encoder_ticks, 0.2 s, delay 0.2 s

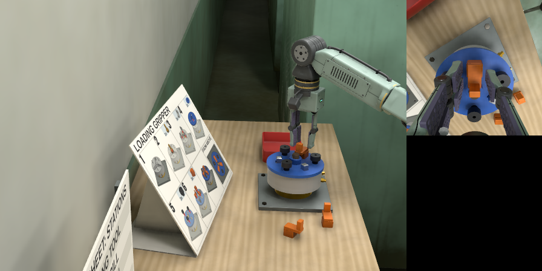R joints -90 109 67 104 -116 -107 80, 586 237 1007, -1 -1 -100, -98 21 1, 32. Torso joints 586. Base. Camera 291 1678 1656, 34 -85 -40, -93 -38 0
1027,3292,2807,3228,731,832,2960,32,586,0,0,2048

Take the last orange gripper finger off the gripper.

1016,3273,2835,3264,750,865,2954,32,586,0,0,2048
